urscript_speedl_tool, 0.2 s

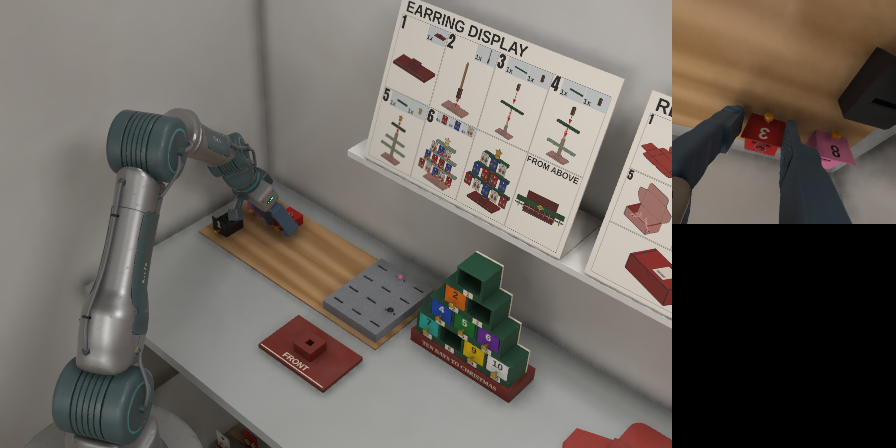R -139 1252 1601, 31 89 32, -71 0 70, 49. Base. Camera 1277, 0 62 78, 100 0 0

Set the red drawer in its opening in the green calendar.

speedl(in_tool([0.000, 0.000, 0.000, 0.00, 0.00, 0.00]), a=5)
rq_move(141)
set_base([0.000, 0.000, 0.00])
